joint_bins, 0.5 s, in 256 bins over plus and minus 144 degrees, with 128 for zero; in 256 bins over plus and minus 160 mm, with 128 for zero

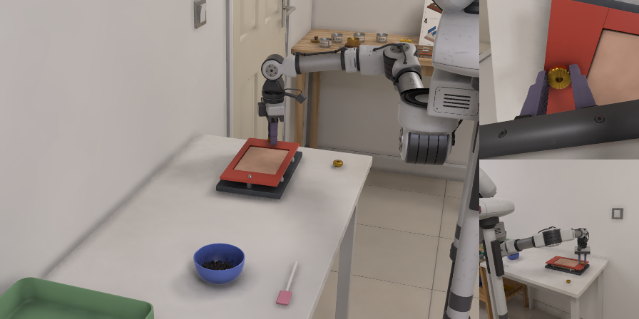R joints 79 105 -100 87 106 -81 161, 699 -335 62, -1 -1 -100, -43 90 0, 28. Torso joints 565. Base. Camera 182 1476 825, 30 -86 -41, -95 -33 0

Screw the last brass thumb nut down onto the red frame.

128 128 128 128 128 128 128 102 128 128 128 128
